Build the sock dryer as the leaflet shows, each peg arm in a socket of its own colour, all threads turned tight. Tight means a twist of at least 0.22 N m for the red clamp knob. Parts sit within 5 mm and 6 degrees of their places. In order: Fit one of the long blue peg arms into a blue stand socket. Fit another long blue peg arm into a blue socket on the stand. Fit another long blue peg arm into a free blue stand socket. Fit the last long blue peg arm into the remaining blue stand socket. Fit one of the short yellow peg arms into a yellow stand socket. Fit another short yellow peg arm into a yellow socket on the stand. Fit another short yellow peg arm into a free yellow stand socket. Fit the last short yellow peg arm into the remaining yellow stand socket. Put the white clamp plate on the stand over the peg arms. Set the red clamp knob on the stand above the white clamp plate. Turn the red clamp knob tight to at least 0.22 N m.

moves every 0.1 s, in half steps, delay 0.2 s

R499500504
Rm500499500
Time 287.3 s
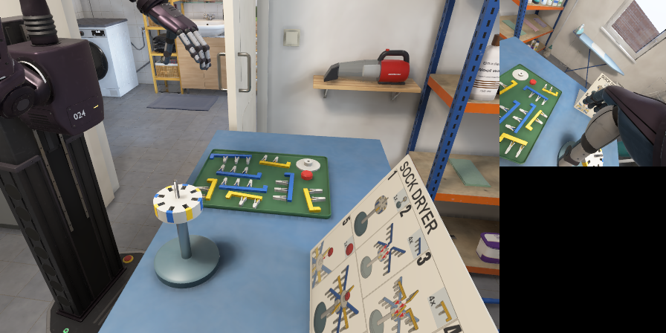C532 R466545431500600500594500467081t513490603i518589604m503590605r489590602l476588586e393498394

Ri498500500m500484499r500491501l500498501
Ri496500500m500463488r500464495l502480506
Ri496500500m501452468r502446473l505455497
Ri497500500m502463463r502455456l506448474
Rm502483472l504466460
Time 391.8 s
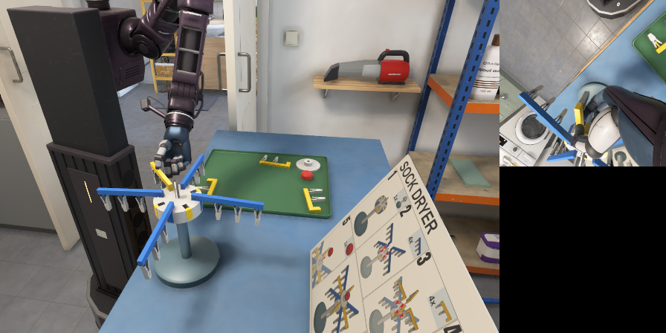C532 R453593394484510402501599510003t515527591i516548592m506538554r491536549l482535544e472503457

R500510500i500495497e476504478
R500510500501500503500t499506497i501494497m500500499r500500499l500500499e484504484
Rt499507497i501493497e492504491
Rt500507497i501495498
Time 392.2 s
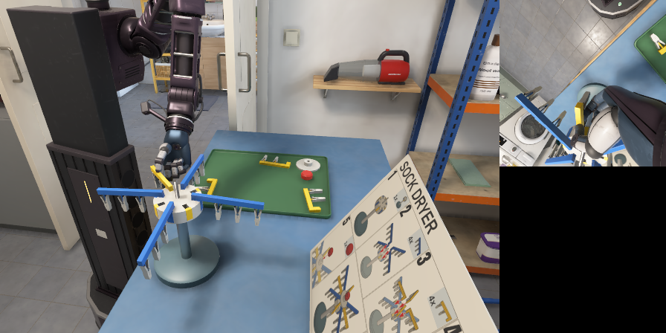C532 R453595394485510402499599510004t515527591i515548591m506538554r491536549l482535544e467504453

Rt500503499i500499499
Rt500499500i500502500m500500501r500500501l500500501
Rt500497500i500504500
Rt499495500i499506500
Rt500494501i499509500m500499504r500499503l501499502
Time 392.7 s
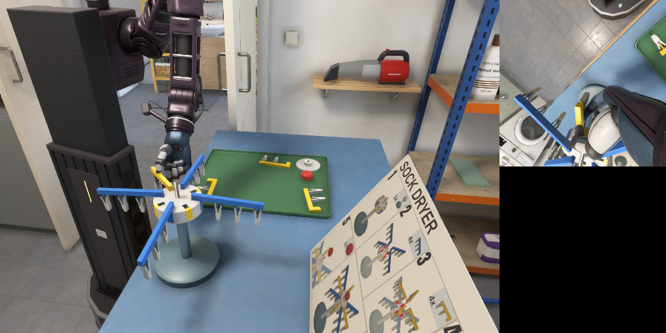C532 R453596394485510402499599511005t515526591i515548591m506538553r491536548l482535543e465504452

Rt500498500i499506500m500500505r500499504l500499502
Rm500500505r500500503
Rt500502499m500500505r500501503l501498503
Rr500500502l501499503
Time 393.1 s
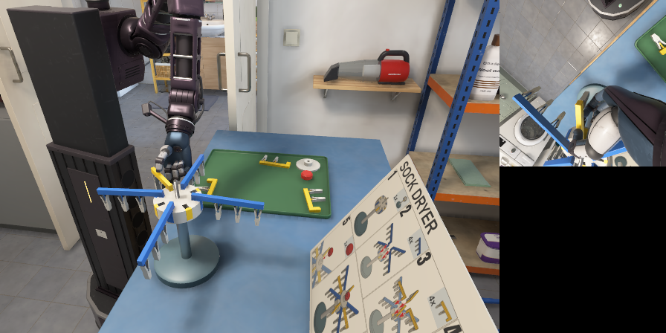C532 R453596394485511402498599511014t514520591i514556591m506537557r491535551l482534546e465504451

Rt500501500l501499503
hold
Rr500499501l500500501
hold
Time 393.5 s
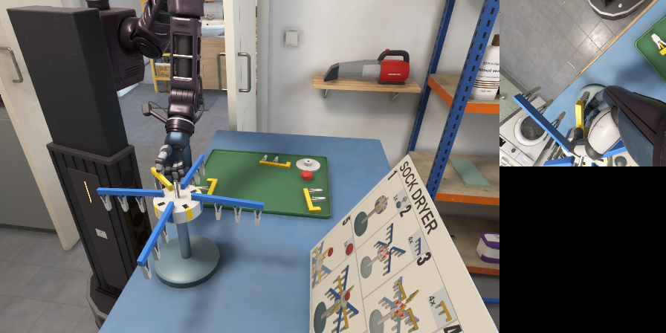C532 R453596394485511402498599511012t514522591i514557591m506537562r491534554l482532549e465504452

R500498506
R500498513r500500501
R501490523e510492514
R504476535e521480532
R509452538499500496500e530462558
R516428535500502492500e532446584
